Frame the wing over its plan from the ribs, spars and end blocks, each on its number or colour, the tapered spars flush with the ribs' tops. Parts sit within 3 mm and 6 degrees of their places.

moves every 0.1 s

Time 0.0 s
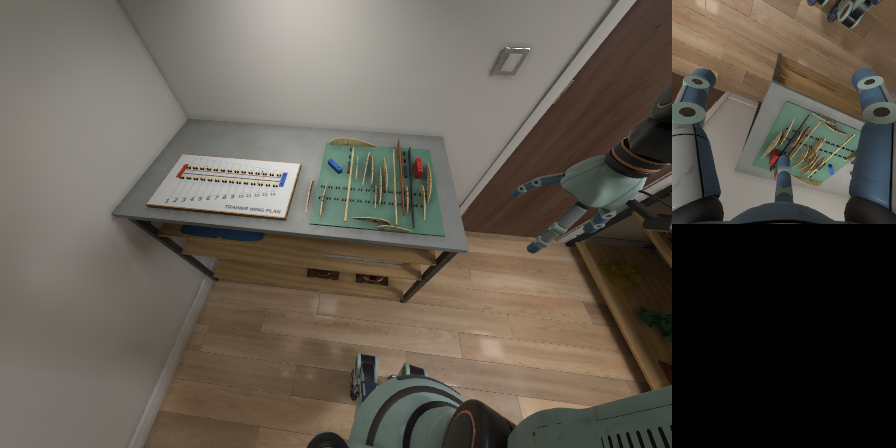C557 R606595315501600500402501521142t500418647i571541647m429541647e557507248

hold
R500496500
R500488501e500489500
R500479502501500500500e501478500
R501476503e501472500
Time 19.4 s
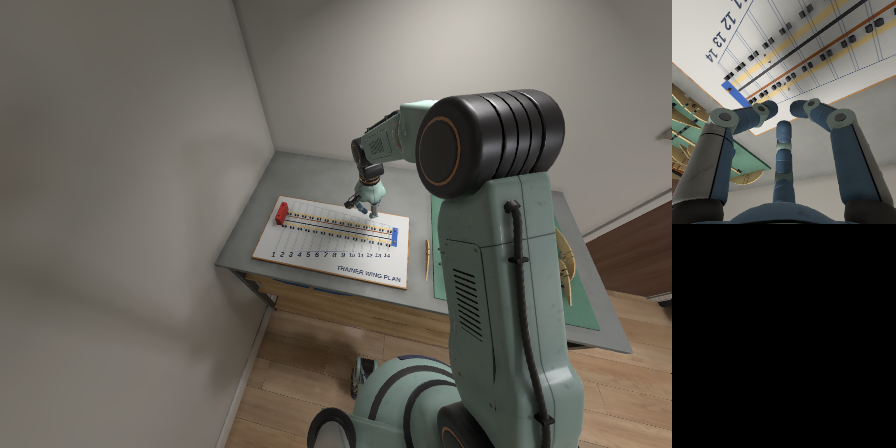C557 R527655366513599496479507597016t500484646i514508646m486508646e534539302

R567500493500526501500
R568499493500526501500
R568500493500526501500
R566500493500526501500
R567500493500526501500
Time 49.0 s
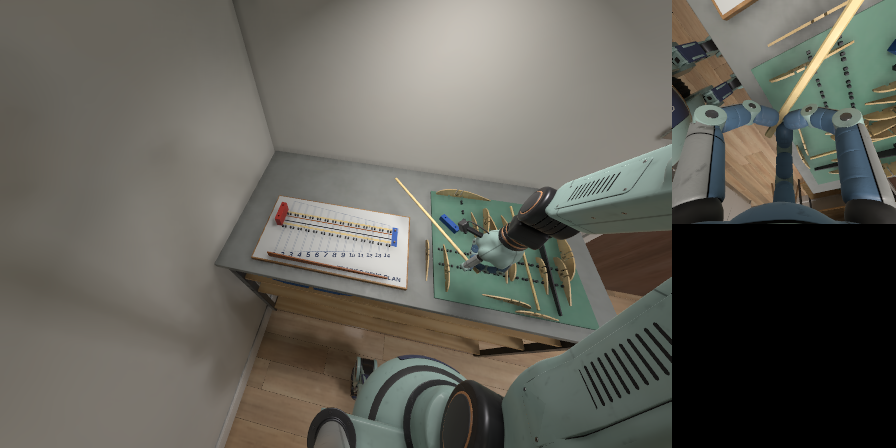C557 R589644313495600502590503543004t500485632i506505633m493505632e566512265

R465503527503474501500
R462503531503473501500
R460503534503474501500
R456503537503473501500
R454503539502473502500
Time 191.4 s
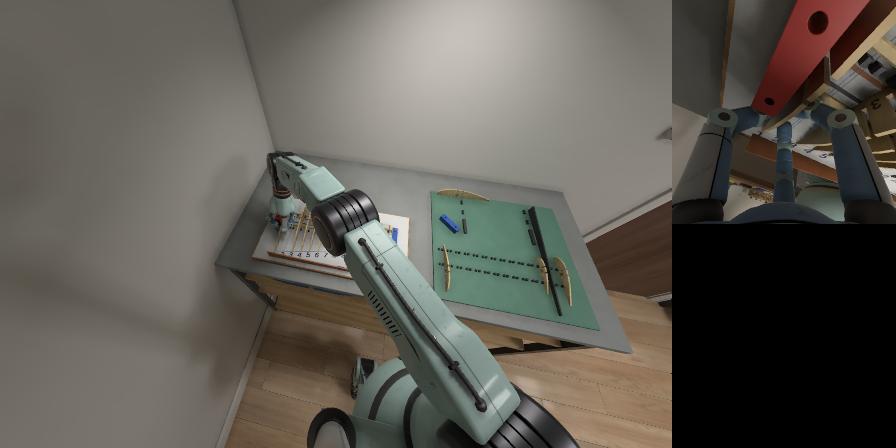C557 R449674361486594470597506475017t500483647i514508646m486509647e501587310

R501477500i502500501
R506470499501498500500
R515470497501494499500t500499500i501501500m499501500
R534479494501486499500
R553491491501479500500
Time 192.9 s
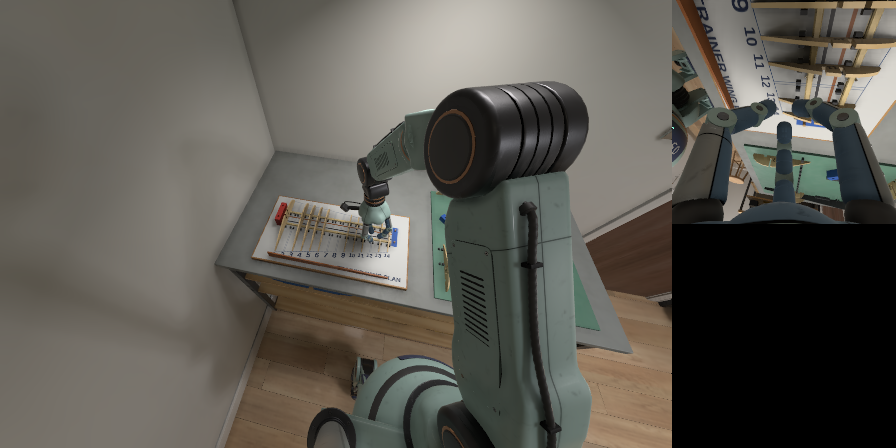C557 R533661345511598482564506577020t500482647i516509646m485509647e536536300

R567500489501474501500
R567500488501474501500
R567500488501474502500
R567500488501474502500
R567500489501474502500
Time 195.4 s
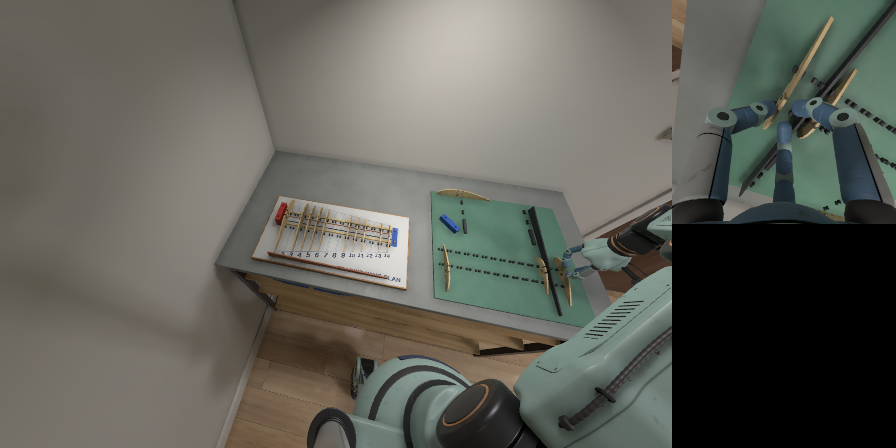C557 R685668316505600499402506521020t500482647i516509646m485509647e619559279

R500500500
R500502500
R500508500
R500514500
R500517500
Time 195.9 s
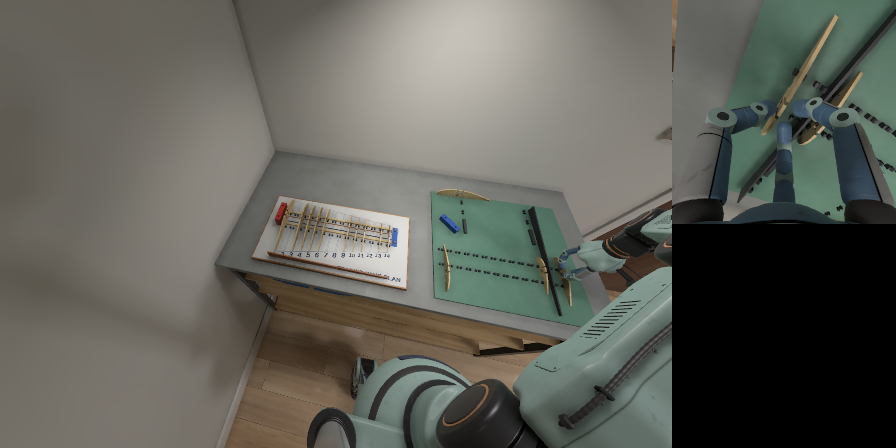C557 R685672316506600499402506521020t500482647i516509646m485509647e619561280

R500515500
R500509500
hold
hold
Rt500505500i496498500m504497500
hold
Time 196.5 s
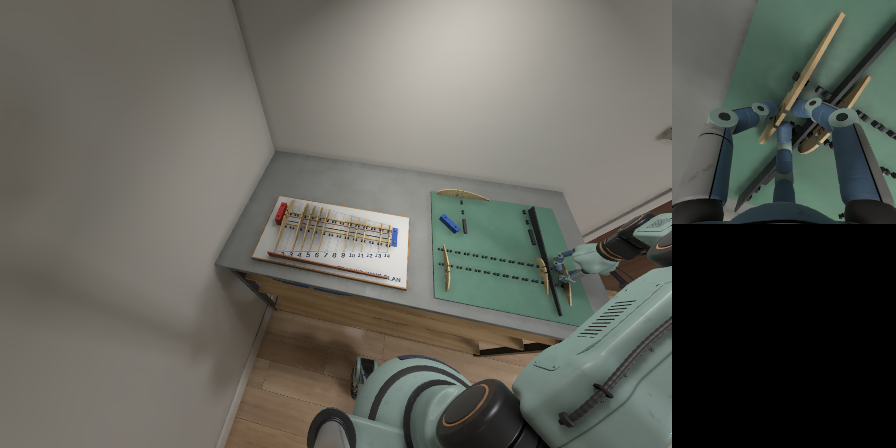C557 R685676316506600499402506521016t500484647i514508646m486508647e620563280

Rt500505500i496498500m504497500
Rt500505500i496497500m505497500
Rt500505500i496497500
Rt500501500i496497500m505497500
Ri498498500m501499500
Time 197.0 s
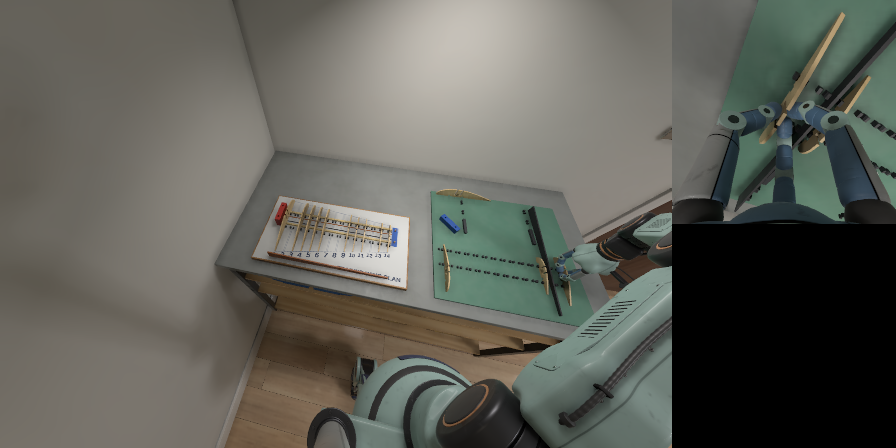C557 R685675316506600499402506521006t500488648i510506647m491506648e620563280

Rt500507496i493496496m507495495
Rt500514493i487492492m513492491
Rt500518490i483489487m517489487
Rt500516491m516489488
Ri485490489
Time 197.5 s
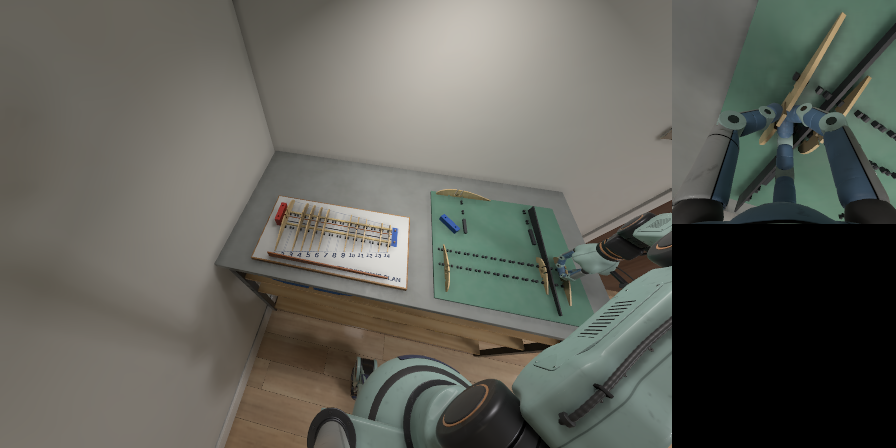C557 R685676316506600499402506521000t500490646i506505645m495505645e620563280

hold
Rm515489489
Rm516489489
R500498500
R500489500
R500479500
R499470500
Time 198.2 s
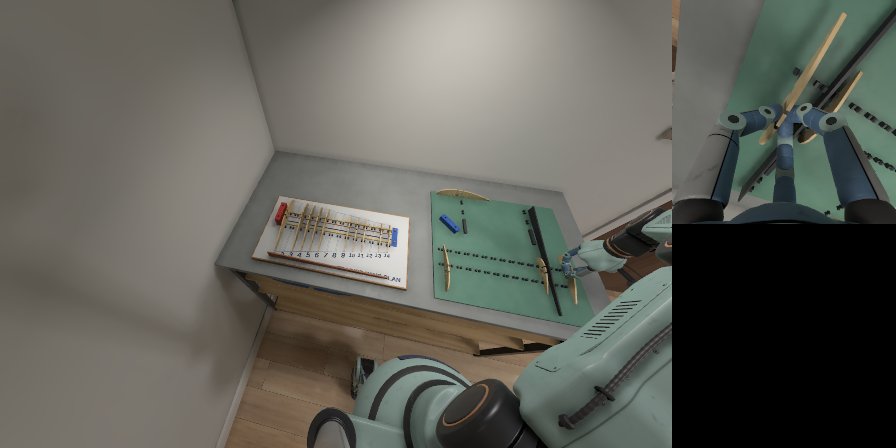C557 R685671317506600499402506521000t500490646i506505645m495505645e619560279

R496467501
R482468505
R465473509
R449484513
R440494515
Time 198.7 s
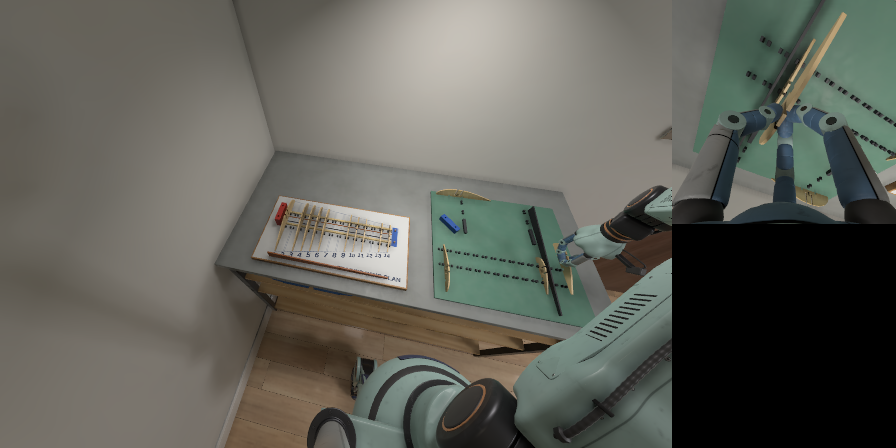C557 R668656321506600499402506521000t500490646i506505645m495505645e609545279

R436499516
R437500516
R436500516
R437500516
R436500516
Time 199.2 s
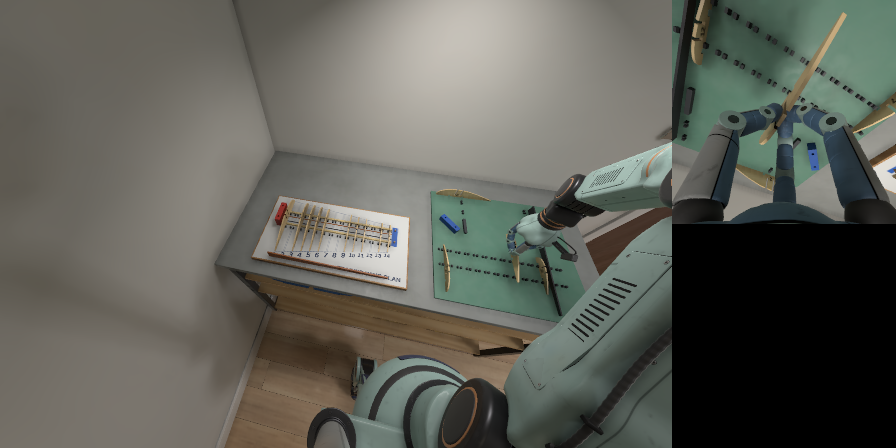C557 R633656330507600499402507521000t500490646i506505645m495505645e590533284

R437500516
R437500516
R437500515
R437500516
R438500516
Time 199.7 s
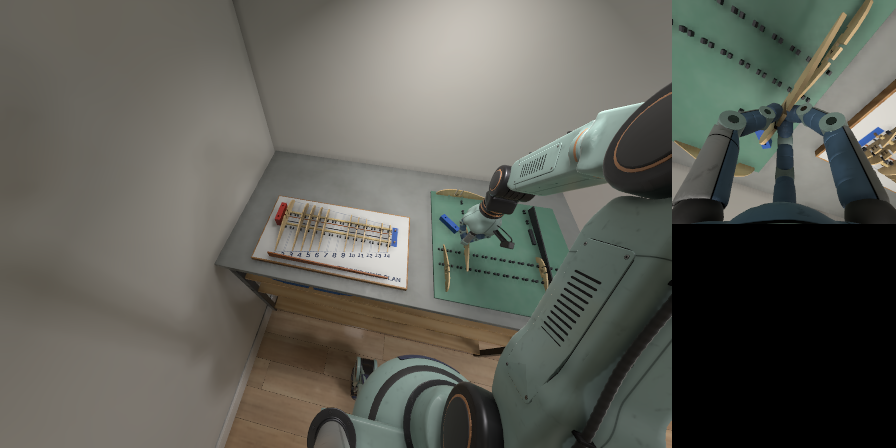C557 R598656340506600499402507521000t500490646i506505645m495505645e573528288

R437500516
R436500516
R436500516
R437500516
R437500516
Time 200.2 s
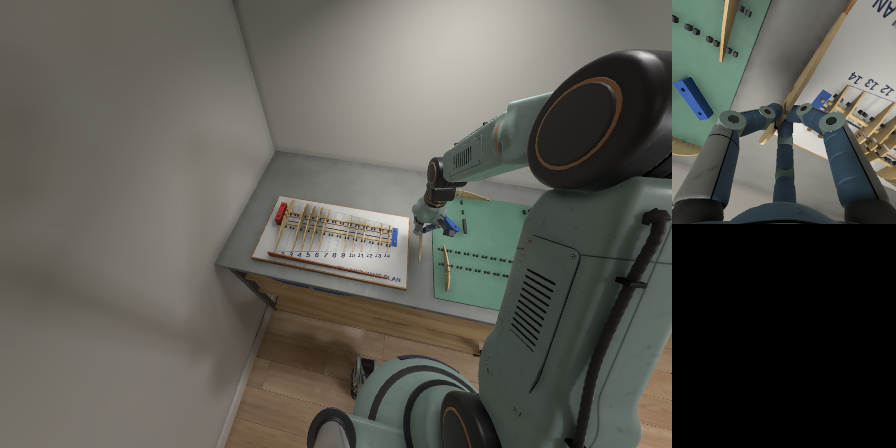C557 R563656349506600499402507521000t500490646i506505645m495505645e556528292

R437500516
R437500516
R437500516
R436500516
R437501516
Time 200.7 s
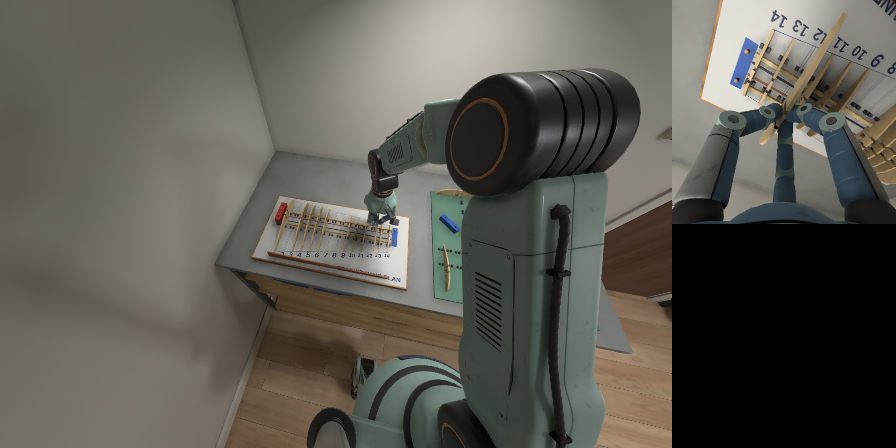C557 R529656358506600499402506521000t500490646i506505645m495505645e539532297

R437501516
R440502516500501501500
R449509513
R463517509
R481520505
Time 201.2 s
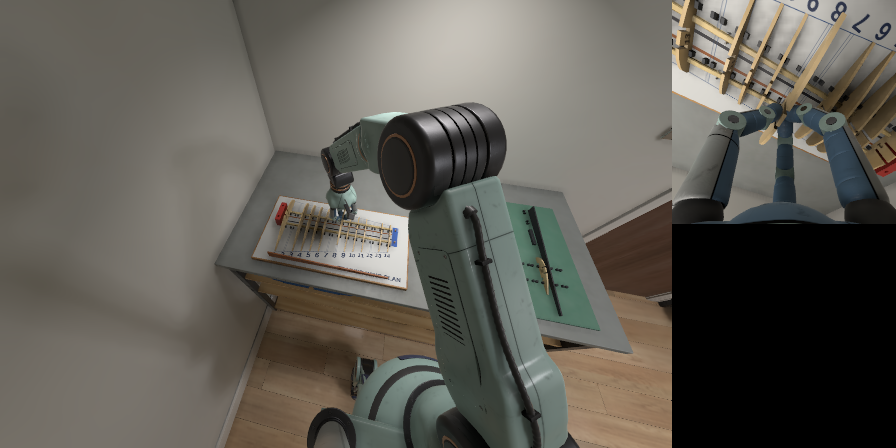C557 R502661365506600499403506522000t500490646i506505645m495505645e524543302

R494519502
R501512500
R501506500
hold
hold
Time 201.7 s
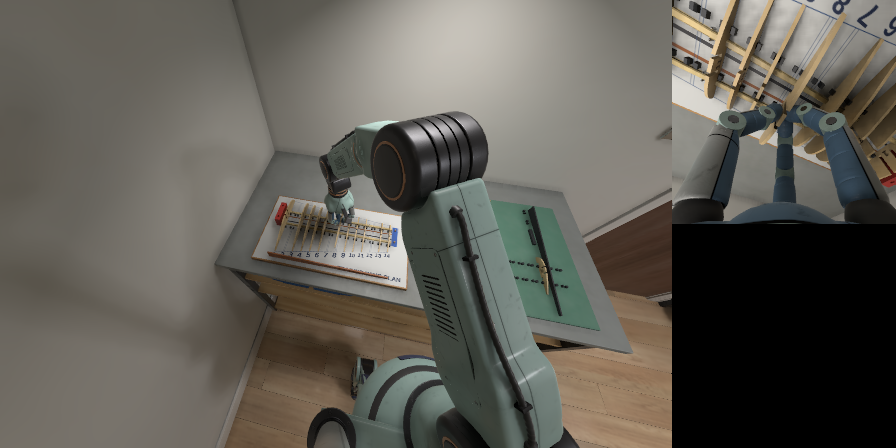C557 R502666365505600499403506522000t500490646i506505645m495505645e523547305

hold
R501507499
R501514499501500500500
R501514500
R500509501
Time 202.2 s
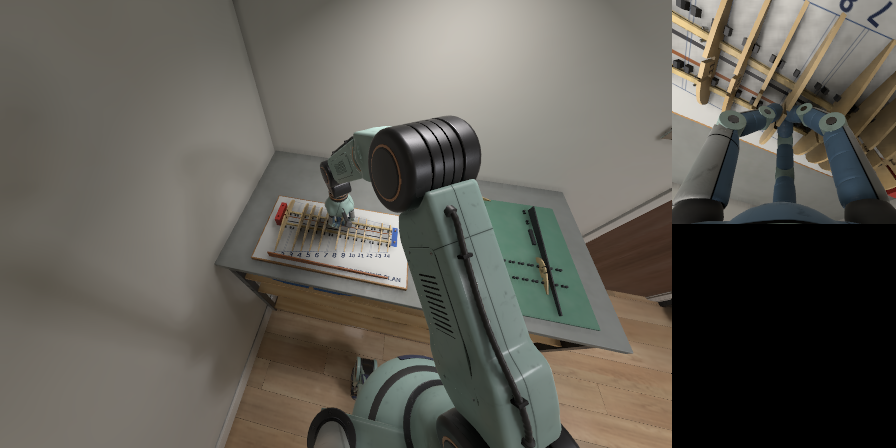C557 R502670365505600500403505522000t500490646i506505645m495505645e522549306

R500507500
R500506500
R500505500
R500504500
hold
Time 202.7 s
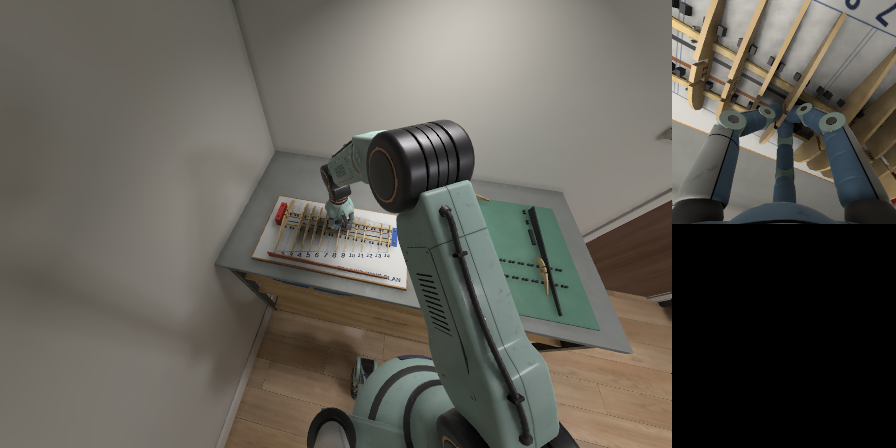C557 R502673365505600500403505522000t500490646i506505645m495505645e522551307

R500501500
hold
hold
Rt500508496i492495495m508494495
Rt500501500i499500500m501500500
Rt500498500i502501500m498501500
Rt500496500i503502500m496502500
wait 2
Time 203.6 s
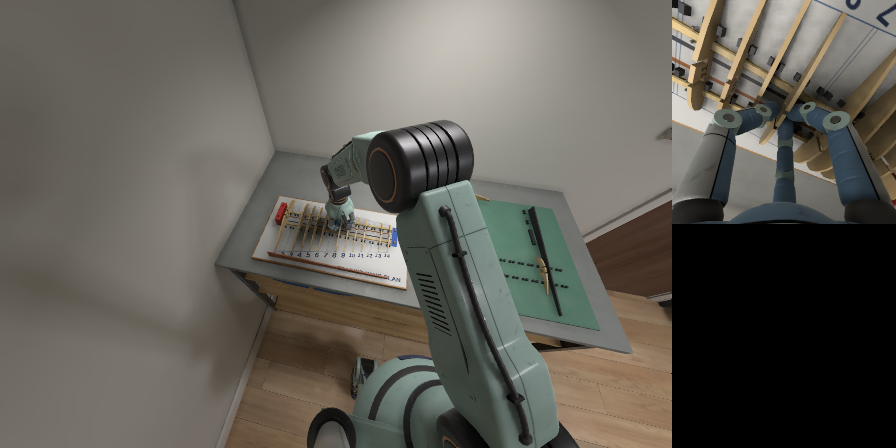C557 R502674365505600500403505522008t500486647i509507645m491507646e522551307

Ri502500500m498501500
Ri503500501m497500501
hold
Ri502500501
Rm499500500
Ri501500500m499500500
Rt500499500
R500494500
R500484500
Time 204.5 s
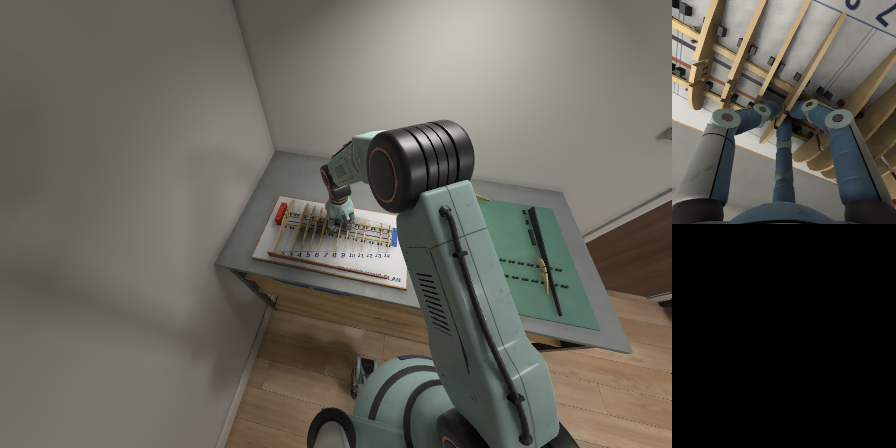C557 R502673365505600500403505522013t500485647i512507646m488507646e522550307

R501475499
R503470498
R515474493t500497500i503502500m497502500
R534485484
R549494477
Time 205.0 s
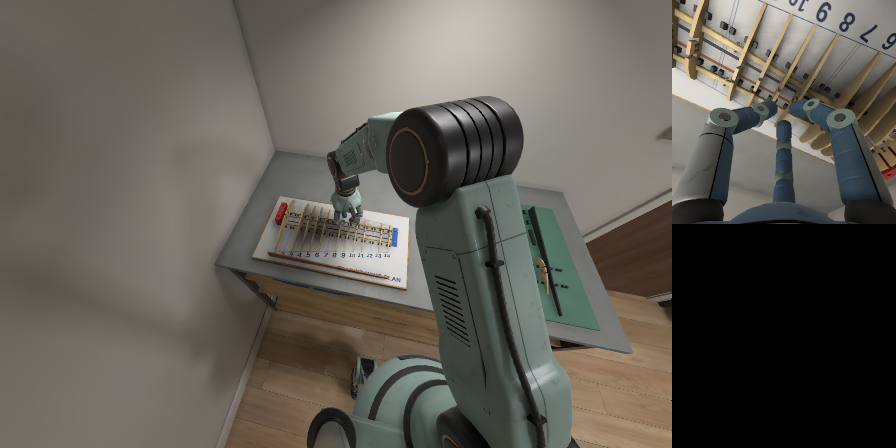C557 R509660361505600500403505522017t500483647i514508646m486508646e528539301

R556498473
R558500471
R557500472
R559500472
R559500472
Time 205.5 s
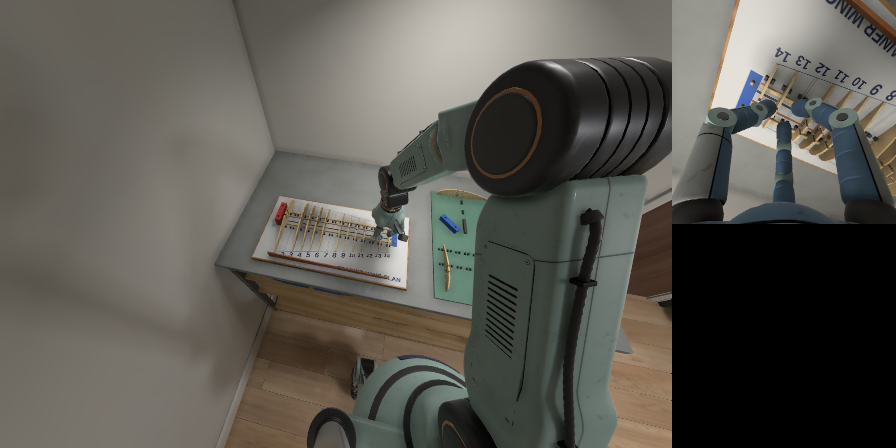C557 R540660346505600500403505522020t500482647i515509646m485509646e544528293

R558500471
R558500471
R558500472499500499500
R559500472
R555503474
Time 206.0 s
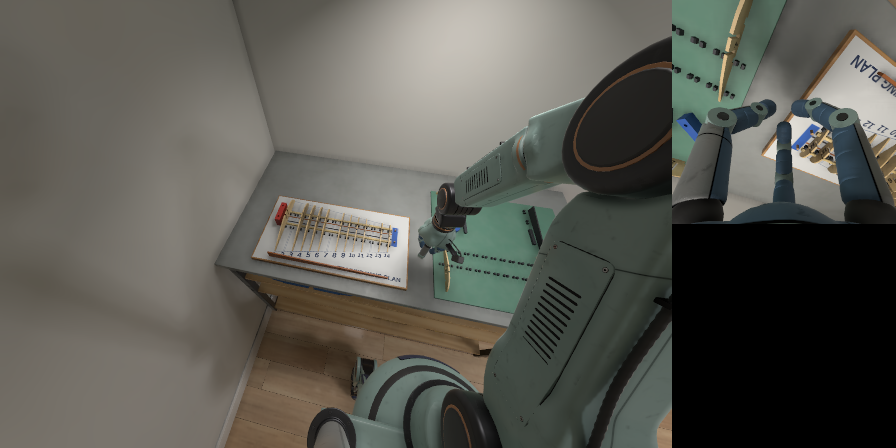C557 R572660330505600500403505522020t500482647i515509646m485509647e560523286

R550508476
R539514481
R522519490
R509516496
R502508500
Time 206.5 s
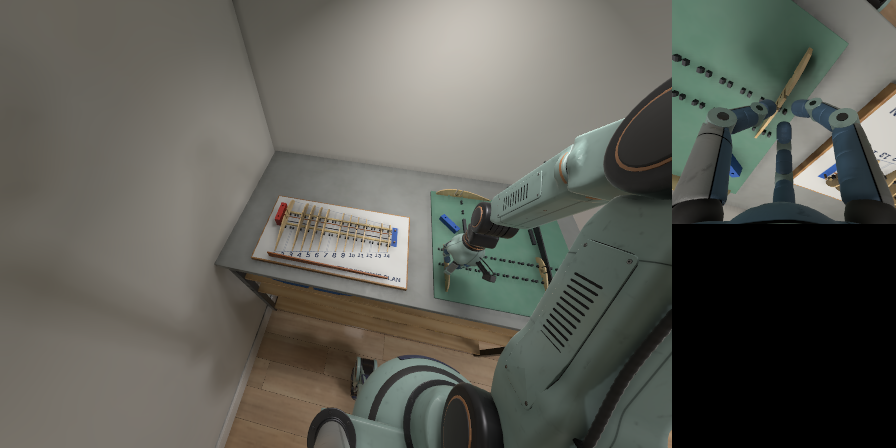C557 R589667321505600499403505522020t500482647i515509646m485509646e570526287

hold
R500500500
hold
R500504500
R500511501
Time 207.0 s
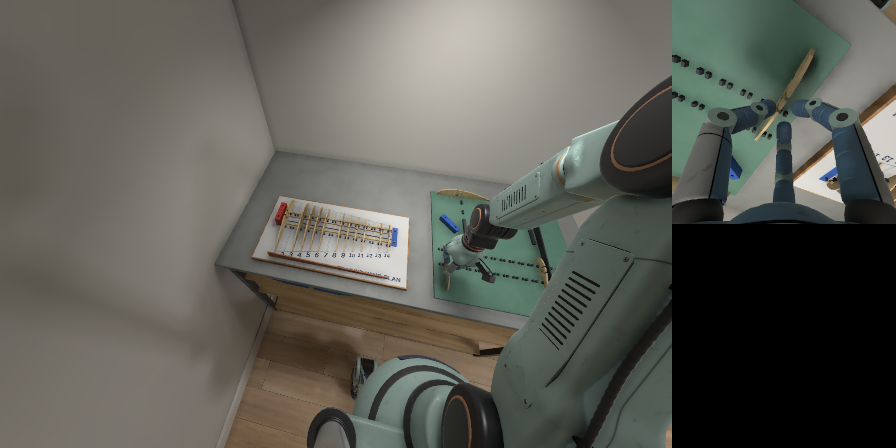C557 R589668321506600499403506522020t500482647i515509646m485509646e571527288

R500516501
R500517500
R500513500
hold
hold
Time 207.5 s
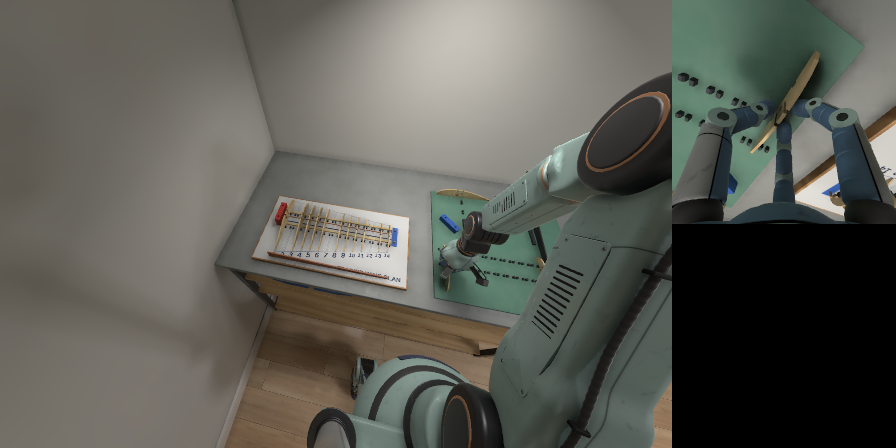C557 R589675321505600499403506522020t500482647i515509646m485509646e573531292

hold
Rt500505500i496498500m504498500
hold
Rt500505500i496498500m504497500
Rt500505500i496497500m504497500
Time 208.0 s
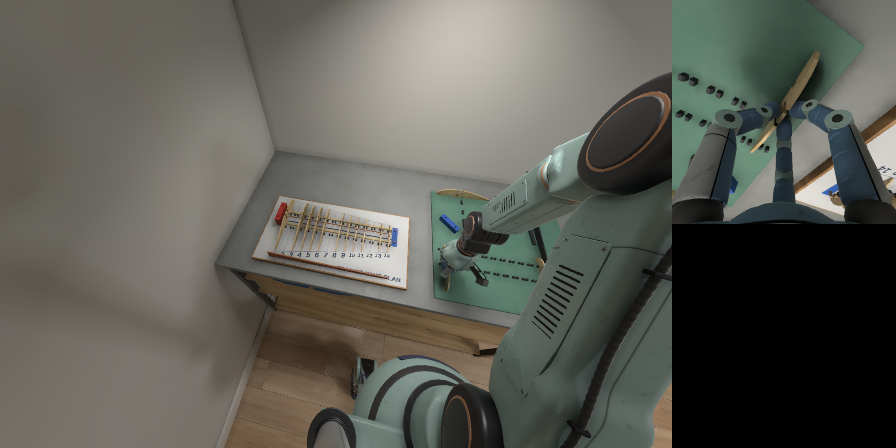C557 R589675321506600499403506522010t500487647i512507646m488507647e573531292

Rt500505500i496497500m504497500
Ri496497500m505497500
Rt500500499i500499500m505497500
Rt500507497i493496496m507496496
Rt500513493i486492491m512492491
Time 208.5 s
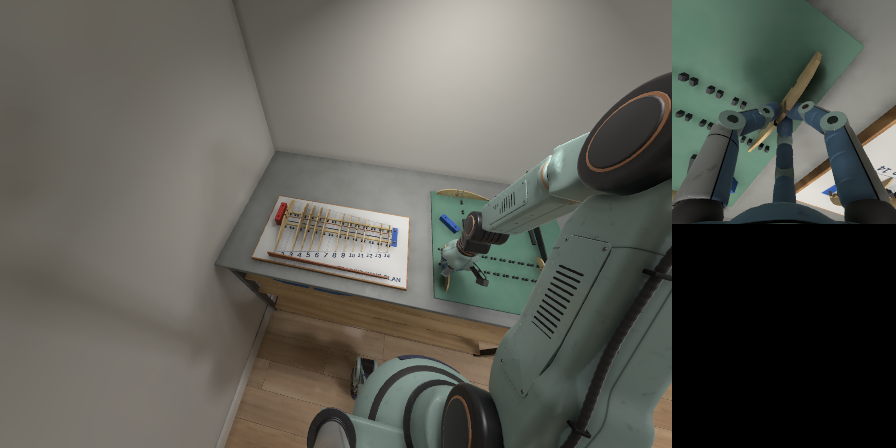C557 R589675321506600499403506522003t500489647i508506646m494505647e573531292

Rt500518490i482489487m515489487
Ri485489489
Ri486488490
Rt500516492
Rm514488490
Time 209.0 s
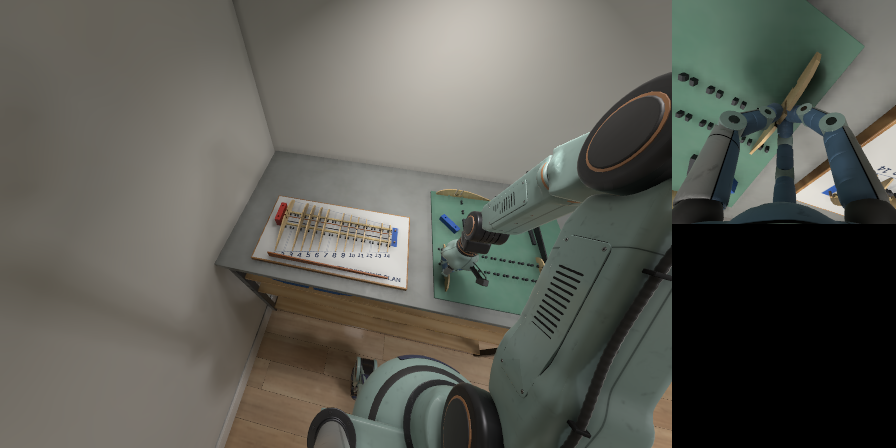C557 R589675321506600499403506522000t500490647i506505645m494505645e573531292

hold
R500494500
R500484500
R496473501500503500500t500516491i487487490m513487489
R490466504500509501500
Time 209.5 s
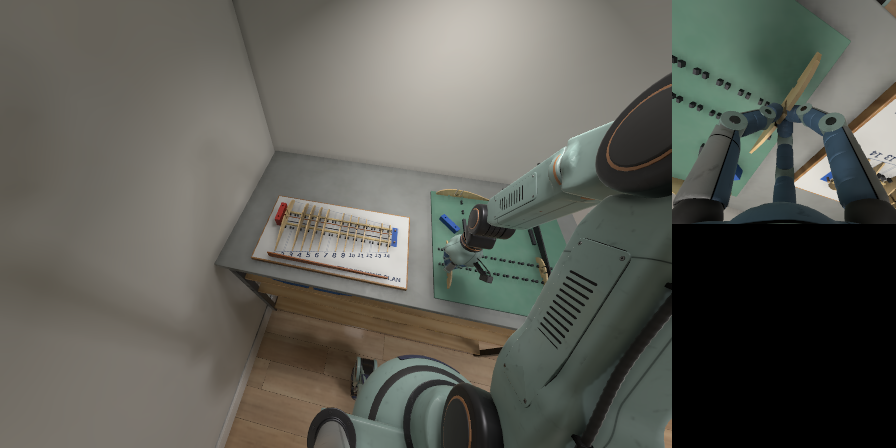C557 R588666322505600499403505525000t500490647i506505645m494505646e570527288

R481469509499518501500
R472479514499527500500
R467490516499531500500
R466497516500533500500
R466500516500533500500t500517490i488486489m512486489
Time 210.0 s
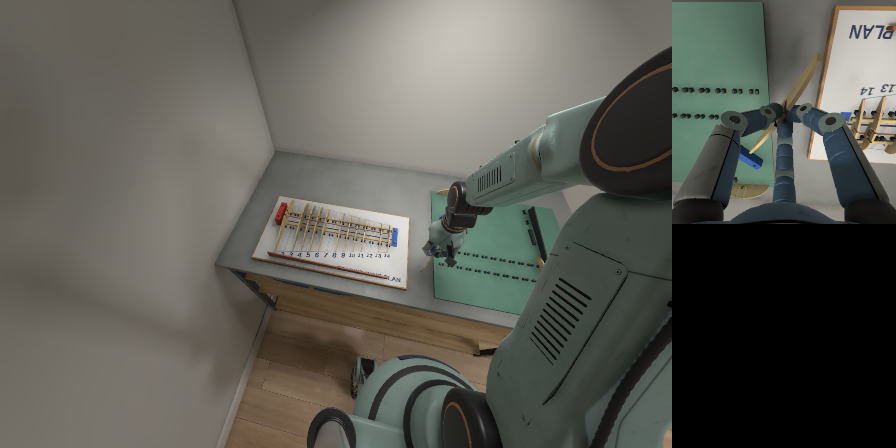C557 R572658329504600496430506571000t500490647i506505645m494505646e561522285

R466500516500533501500
R466500517500534501500
R466500516500534501500i489487490
R466500516500533500500
R466500516500533500500
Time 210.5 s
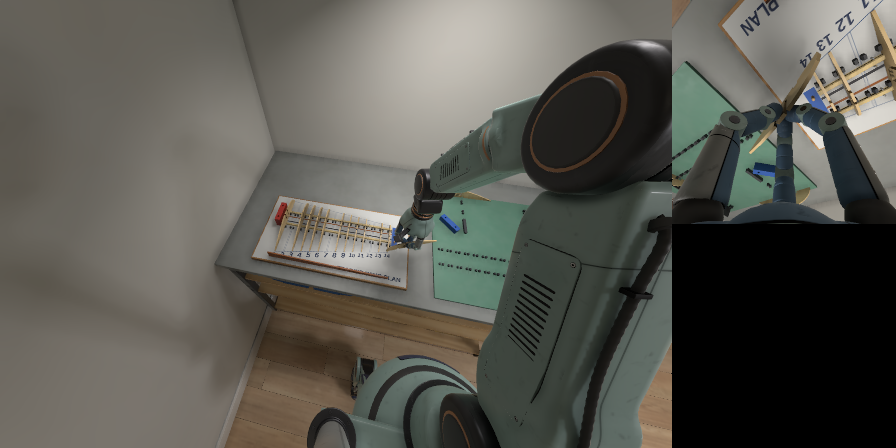C557 R553658338501600494485506599000t500490647i506505645m494504646e552525290

R466501516501533500500
R466500516501534501500m511486490
R466500516500534501500
R467500516500533500500
R466500516500533500500i490486491
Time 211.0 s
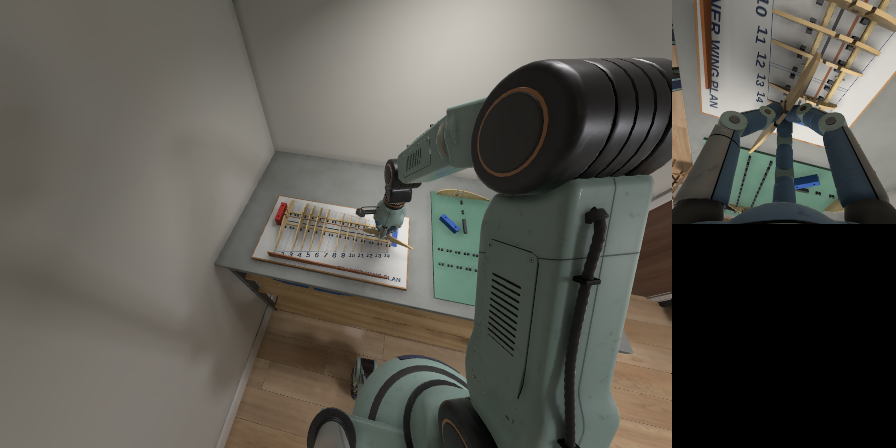C557 R535658348498600495546505588000t500490647i506505645m494504646e544529294

R466500516501533501500
R466500516501533501500
R466500516500534500500
R466500516500534500500m510486490
R466500516501533500500
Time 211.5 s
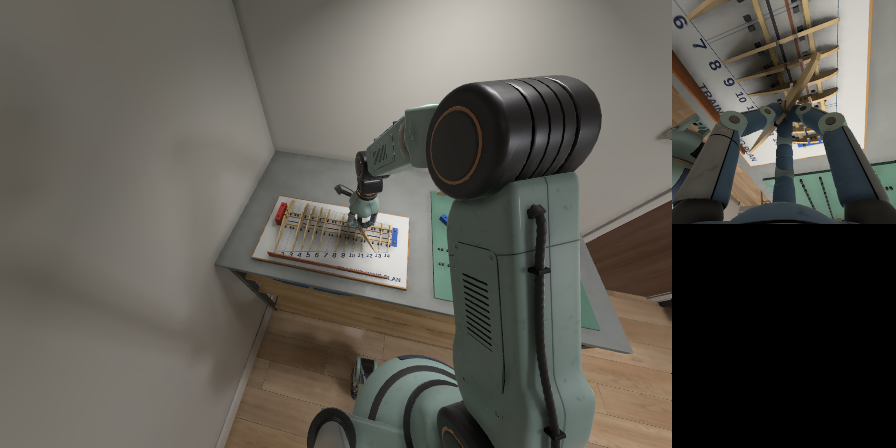C557 R516658357496600498590505544000t500490647i506504645m494504646e535534298

R467500516501533500500
R466501516500534501500t500518489i491486491m509486491
R467502515500532501500
R469505514500530500500
R477510511501523500500
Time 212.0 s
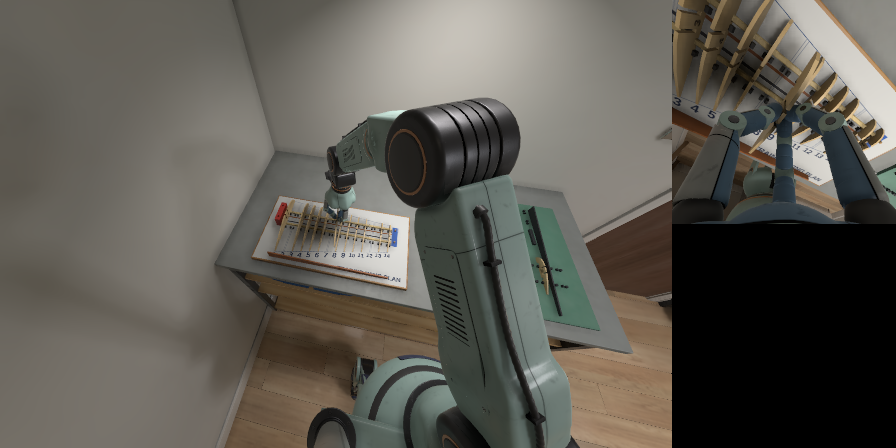C557 R499660365495600501599505487000t500490647i506504645m494504646e526541302

R487515506501513500500
R495514503500506500500i492486492
R499508501
R500503500
hold
